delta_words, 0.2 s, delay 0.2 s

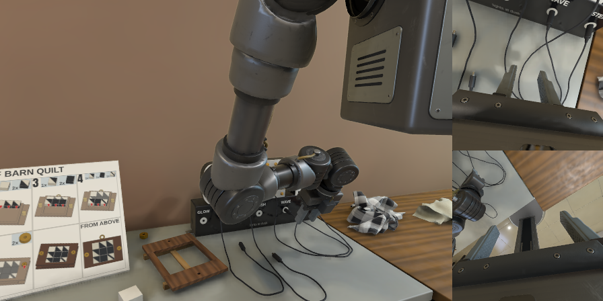R 465 21 652, 0 100 0, 100 0 -4, 110. L 241 345 782, -19 86 46, 92 0 39, 38. Camera 432, 0 19 98, 100 -2 0

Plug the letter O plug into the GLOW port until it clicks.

R right 0 tipaway 0 L left 66 down 16 near 70 ccw 2
